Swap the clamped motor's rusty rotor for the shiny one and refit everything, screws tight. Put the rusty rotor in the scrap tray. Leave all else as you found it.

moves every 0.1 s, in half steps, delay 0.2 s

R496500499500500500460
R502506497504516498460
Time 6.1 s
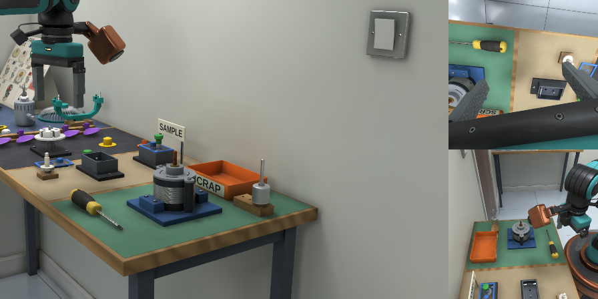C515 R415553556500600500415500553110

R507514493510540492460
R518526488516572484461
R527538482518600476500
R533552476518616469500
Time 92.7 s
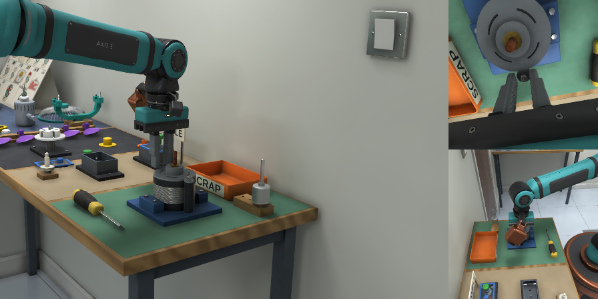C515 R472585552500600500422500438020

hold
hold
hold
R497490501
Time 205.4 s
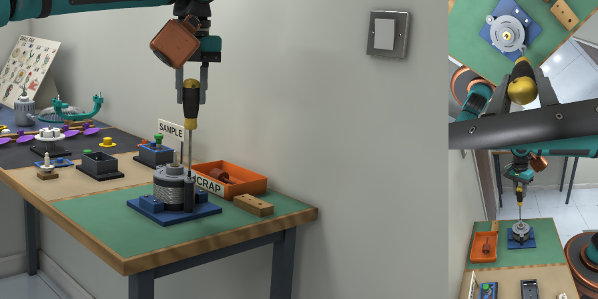C515 R488546530500600500600500493033

hold
hold
R497498501500494500500
R497494501498480499500
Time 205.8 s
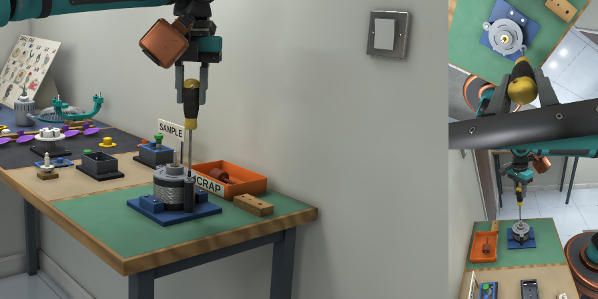C515 R488546530500600501599500488033

R497492501498444499500
R498492499498404499500
R498494499500374500500
R500498500500362500500
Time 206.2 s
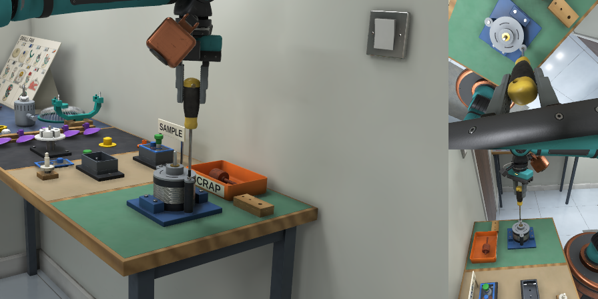C515 R488545530500600500599500513033

R499500502500356500500
R499500502501354498500
R498500503501354498500
R498498503501354498500
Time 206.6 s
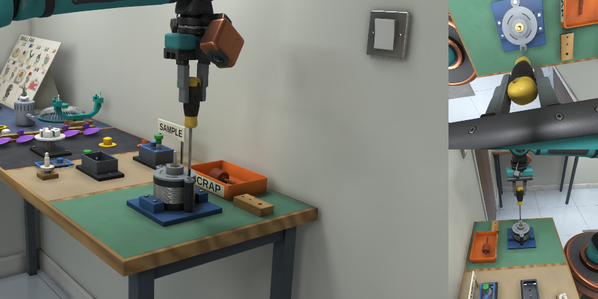C515 R489545530500600500559500580033

R496498502501354498500
R496498502500354500500
R494500501500354500500
R494500501500354500500
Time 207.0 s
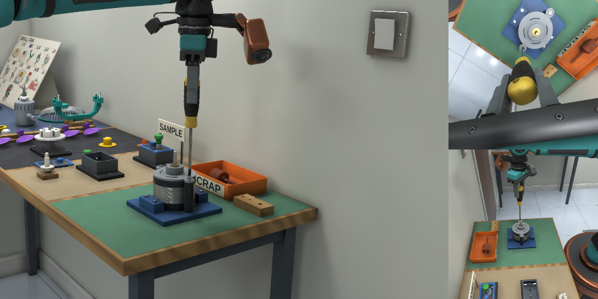C515 R489545531500600500480500598033

R494500501500354500500
R494498501500354500500
R494498501500354500500
R496498499500354500500
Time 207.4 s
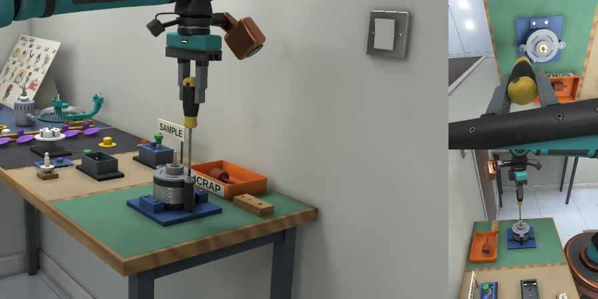C515 R488545531500600500414500551033

R494498498500354500500
R494500498500354500500
R494500498500354500500
R495500497500352500500
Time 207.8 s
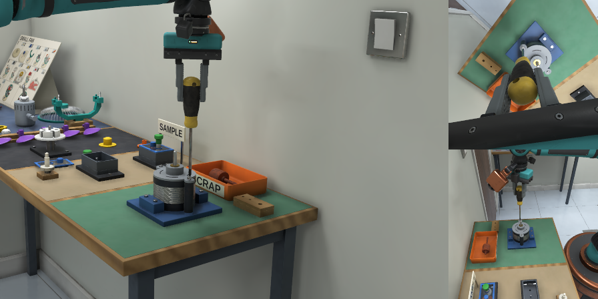C515 R488545531501600500404501470033

R495498497499354502500
R495502497497356501500
R495506497497360501500
R497508498500422500500
